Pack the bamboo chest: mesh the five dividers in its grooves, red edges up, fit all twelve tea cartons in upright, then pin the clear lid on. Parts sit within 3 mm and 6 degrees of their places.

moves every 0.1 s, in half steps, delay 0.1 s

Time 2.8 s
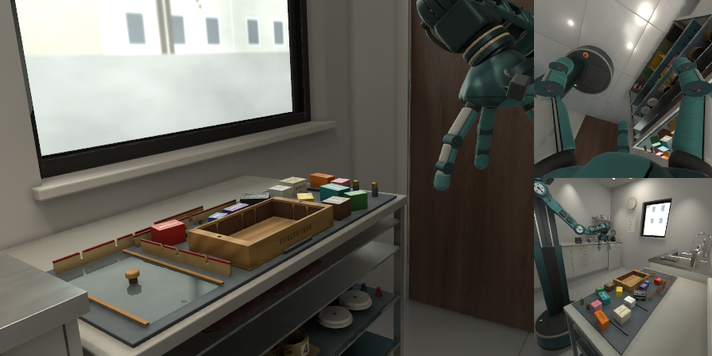C512 R578539406500600500428500569148t500416653i573542653m427542653e623491448

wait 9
R500498500
R497492501497506503500t500506500i495497500m505497500
R493482506496514505500t500512500i490494500m510494500
R496462529493532506500t500511500i490494500m510494500
R501446555489548506500t500509500i491495500m509495500
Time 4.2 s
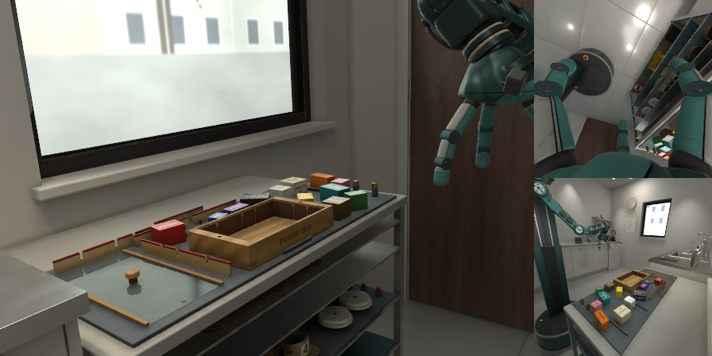C512 R577537406498600499431500573139t500422653i568539653m432539653e623492449

R515450588488558503500t500506500i491495500m509495500
R526462615491564500500t500505500i491495500m509495500
R534480632495566498500t500505500i491495500m509495500
R538494638497564497500t500507500i491495500m509495500
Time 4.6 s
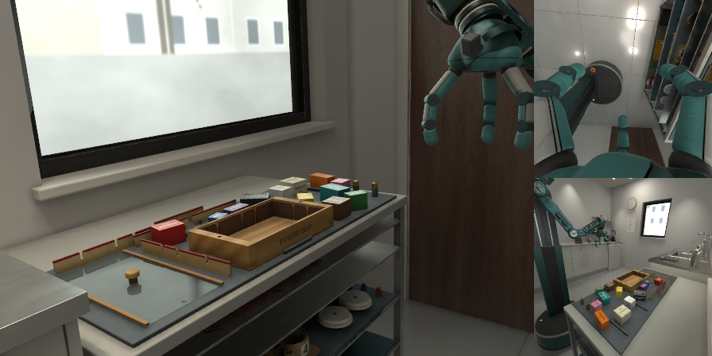C512 R579527423493599492465505593115t500432653i556532653m444532653e632502461

R539500641499562497500t500508500i490495500m509495500
R538500643500564496500t500508500i490494500m510494500
R538502643500564496500t500508500i490494500m510494500
R540502644502564496500t500508500i490494500m510494500
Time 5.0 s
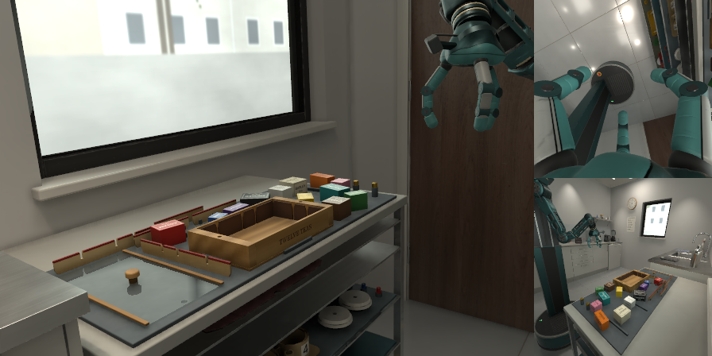C512 R587526452492599493511508599092t500441653i545526653m455526653e646509475

R542502644502564496500t500508500i490494500m510494500
R544502645502564496500t500508500i489494500m511494500
R545504646502564495500t500511500i489494500m511494500
R547504642502564495500t500512500i489493500m511493500
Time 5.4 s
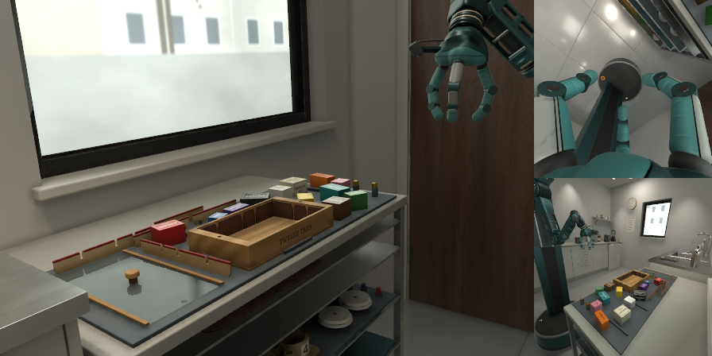C512 R595526483491600496554508584068t500451653i533519653m466519653e657512482

R552504642503564493500t500513500i489493500m511493500
R555504639502562492500t500513499i490494499m510494499
R559506635501562489500t500513499i494497499m506497499
R561506631501562489500t500513500i496498500m504498500
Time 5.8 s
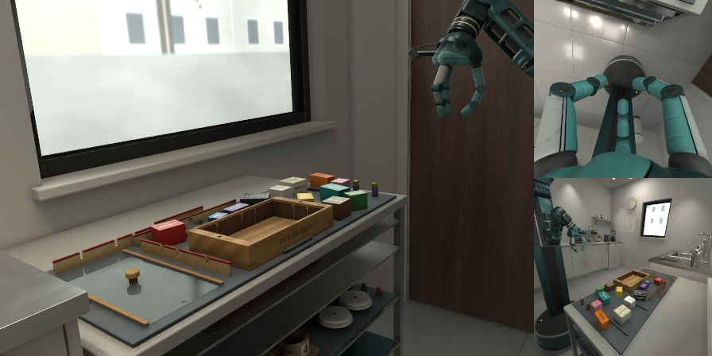C512 R606527512495600499586505551037t500466653i520512653m479512653e661513488

R555504631502562492500t500503499i496498498m504498498
R544502630502562495500t500511495i483490491m517490491
R535502615502556496500t500503500i499500500m501500500
R529502595501546498500t500507498i493496497m507496497
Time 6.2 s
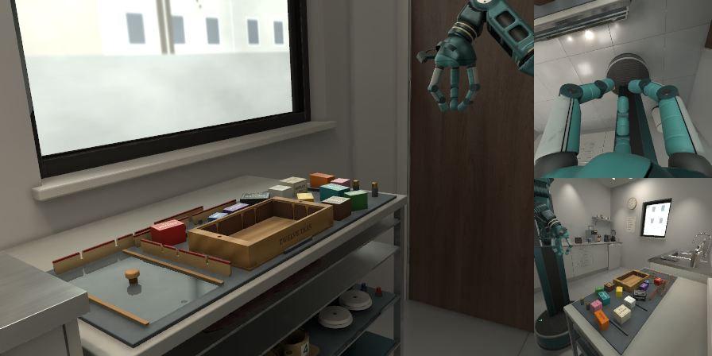C512 R617527539500600499600501508019t500477651i513508650m487508650e662511497

R518500561503530499500t500514494i486492491m514492491
R509500533503516499500t500499502i506503503m494503503
Rt500495504
R501500503
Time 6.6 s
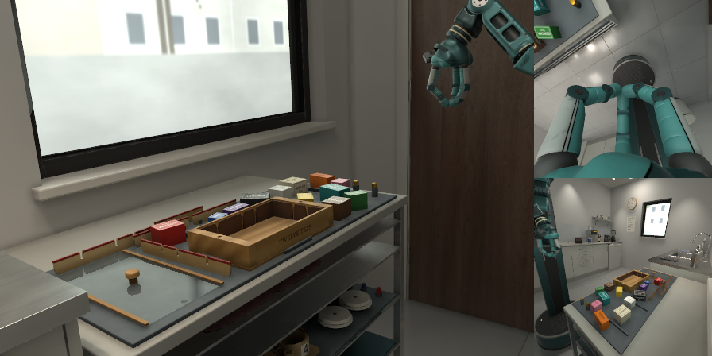C512 R622528554500600499599500484001t500489648i506504648m493504647e662509503

hold
hold
B500500502
B500500508
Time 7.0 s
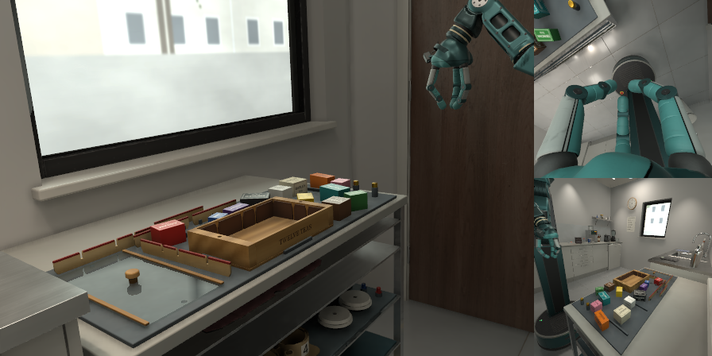C512 R622528554500600500599500483021t500481653i516509653m484509653e662509503

B500500517
B500500527
B500500536
B500500544
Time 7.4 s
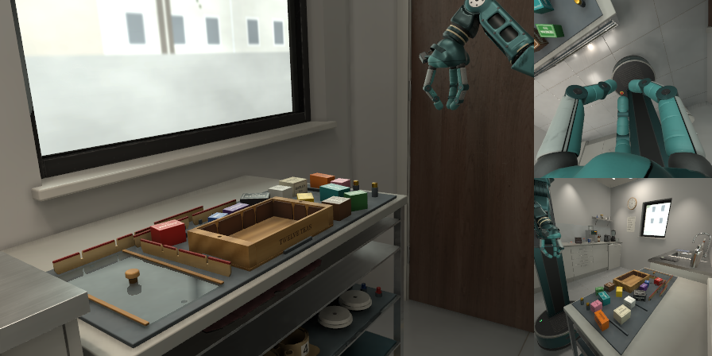C512 R618528551500600500599500488021t500480653i516509653m484509653e660509502

R498500499 B500500552
B500500559
B500500565
B500500571
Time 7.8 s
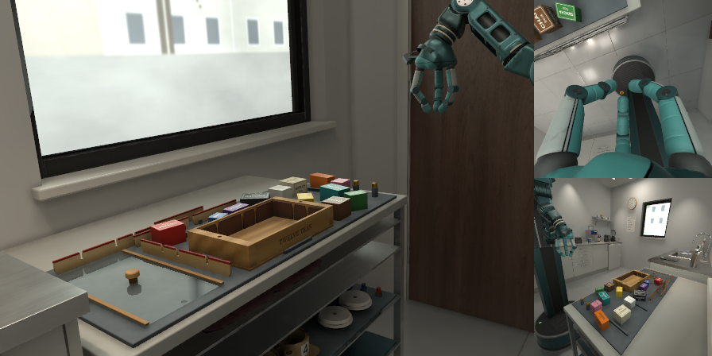C512 R605528539500600500600500503021t500480653i516509653m484509653e654509497

R499498497 B500500575
B500500579
B500500581
R500500500 B500500583
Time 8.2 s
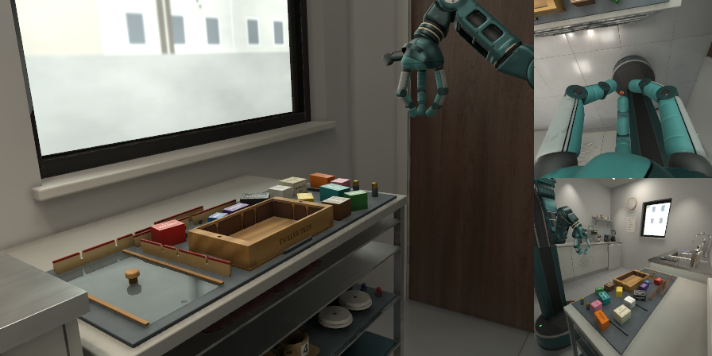C512 R590528519500600500597500524021t500480653i516509653m484509653e647509488

B500500584
B500500584
B500500582
B500500580
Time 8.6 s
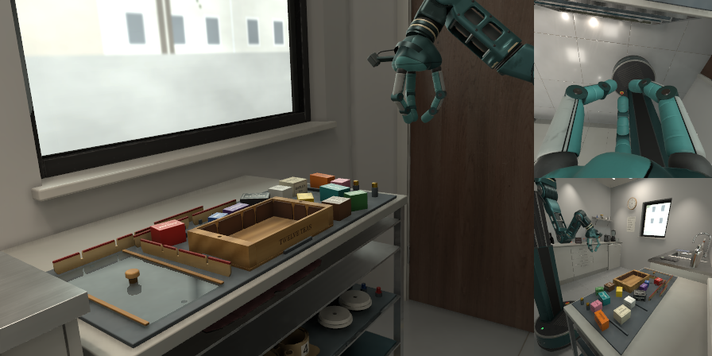C512 R579528493500600500588500547021t500480653i516509653m484509653e642509477

B500500577
B500500572
B500500566
B500500560
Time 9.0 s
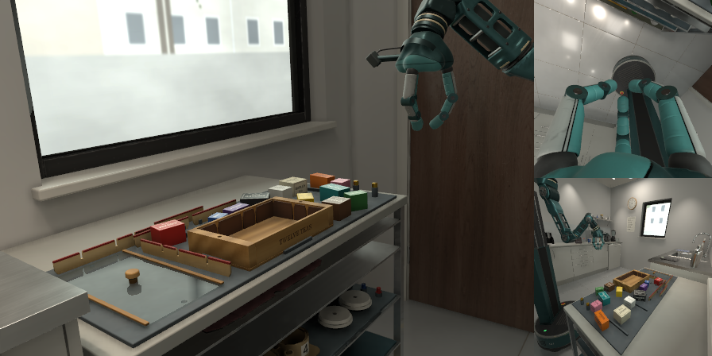C512 R575528467500600500575500566021t500480653i516509653m484509653e640509466

B500500553
B500500546
R501500503 B500500537
B500500529
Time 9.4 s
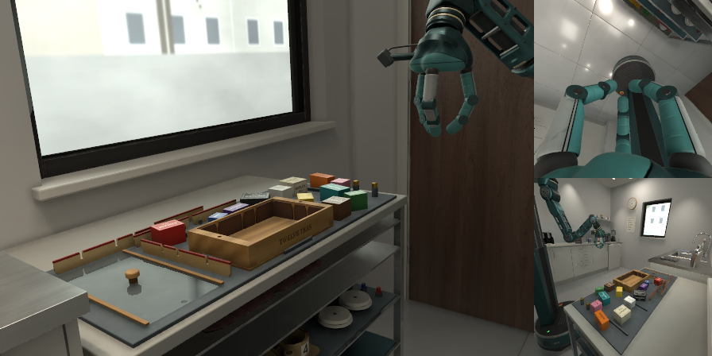C512 R575528448500600500563500577021t500480653i516509653m484509653e639509458

R499500502 B500500520
R499500502 B500500511
B502500503
B507500500
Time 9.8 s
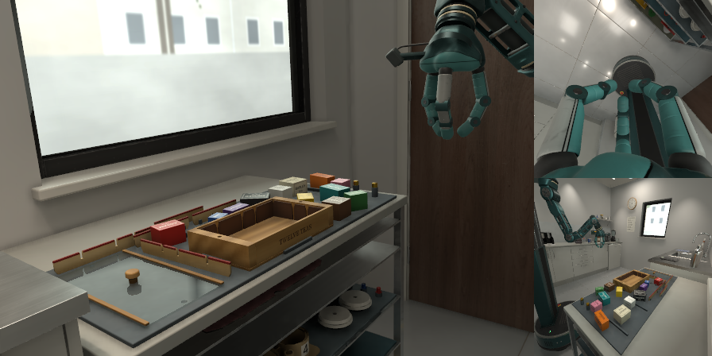C512 R577528441500600500558500581021t500480653i516509653m484509653e640509455

B515500499
B523500499
B531500499
B538500500
